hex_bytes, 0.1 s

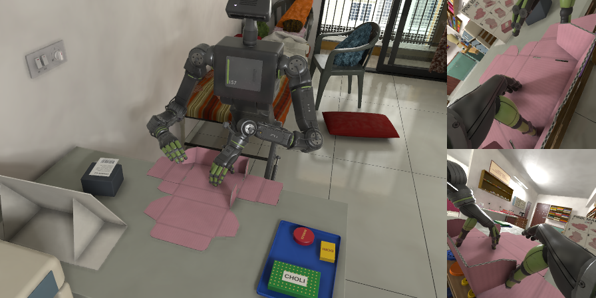R -138 852 1223, 55 68 -49, 11 -64 -76, 96, tips 15 -14 122, 21 105 124, 4 106 125, -12 107 122, -28 105 102. L 18 908 1188, -2 100 -3, 75 3 66, 95, tips 14 9 124, 21 -101 125, 4 -100 125, -12 -102 122, -28 -99 105. Base. Camera 1703, 1 55 84, 100 -3 0

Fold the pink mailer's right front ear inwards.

87A8518867CA7CD88D0007F980E8028008008008008008008008008008008008008008008008008008000B4800800800800800800800800800800800800800800800800800800
